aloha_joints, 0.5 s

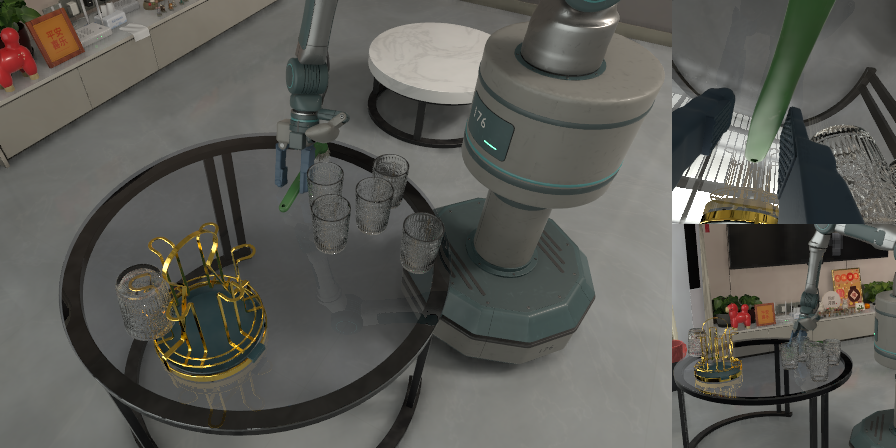R joints 25 68 101 67 24 -137, 535 -130 19, 18 33 -93, -76 65 8, 43. Torso joints 27. Camera 770 727 789, -25 -66 -71, -94 34 1
[0.429, 1.180, 1.759, 1.162, 0.415, -2.400, 0.48, 0.027]

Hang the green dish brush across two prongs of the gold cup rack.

[0.429, 1.184, 1.755, 1.162, 0.415, -2.399, 0.03, 0.027]
